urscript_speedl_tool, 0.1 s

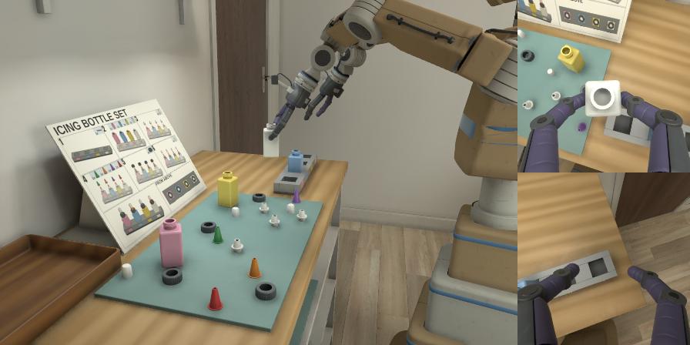R 187 241 1402, -43 84 34, 60 -1 80, 62, tips 0 -39 146, 0 39 146. L 37 241 1107, -54 84 0, -1 0 100, 36, tips 0 26 145, 0 -27 146. Base. Camera 425, 0 30 95, 100 0 0

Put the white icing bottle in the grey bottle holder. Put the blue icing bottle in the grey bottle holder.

speedl(in_tool([0.000, -0.009, -0.001, 0.00, 0.00, 0.00]), a=5) # right
rq_move(130) # right
set_thumb([0.000, 0.000, 0.000]) # right
set_index([0.000, 0.000, 0.000]) # right
speedl(in_tool([0.004, -0.007, 0.004, 0.00, 0.00, 0.00]), a=5) # left
rq_move(212) # left
set_thumb([0.000, 0.000, 0.000]) # left
set_index([0.000, 0.000, 0.000]) # left
set_base([0.052, -0.285, -0.55])
